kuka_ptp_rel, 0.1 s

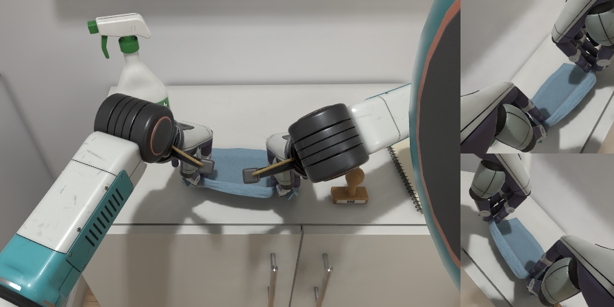R joints 61 54 -71 138 34 -110 104, 423 -198 74, 0 -1 -100, 83 -55 0, 0, tips 15 39 122, 21 56 121, 1 52 123, -12 48 120, -28 50 106. L joints 71 16 -72 90 66 -63 2, 534 -117 75, 0 0 -100, -41 91 0, 0, tips 15 -40 122, 22 -56 121, 1 -52 123, -12 -48 120, -28 -50 106. Torso joints 355. Camera 161 149 589, 52 -47 -71, -69 -72 -3

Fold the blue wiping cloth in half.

R: PTP_REL {A1 0.06, A2 1.24, A3 0.36, A4 -0.30, A5 0.23, A6 1.68, A7 -1.44}
L: PTP_REL {A1 0.26, A2 -1.15, A3 -0.02, A4 -1.28, A5 -0.53, A6 -0.05, A7 0.70}
